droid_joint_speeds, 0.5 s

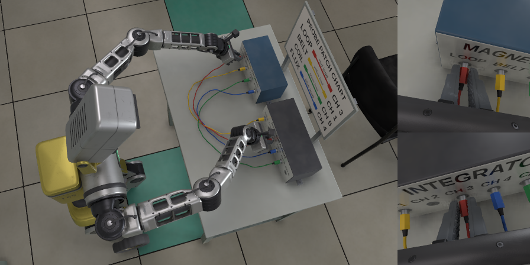R joints 89 2 -116 52 -119 48 76, 686 -32 67, 69 -4 -73, -5 -100 0, 14. L joints 78 43 -91 54 -102 37 15, 696 371 66, 67 -2 -74, -3 -100 0, 14. Torso joints 428. Base. Camera 208 -397 1444, 15 32 -94, 95 -30 5

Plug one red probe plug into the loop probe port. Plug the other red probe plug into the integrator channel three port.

[0.04, 0.04, 0.01, 0.08, 0.00, 0.03, 0.02, 0.76, 0.02, 0.04, -0.01, 0.08, -0.03, 0.02, 0.04, 0.76, 0.000, -0.001, 0.000, 0.001]
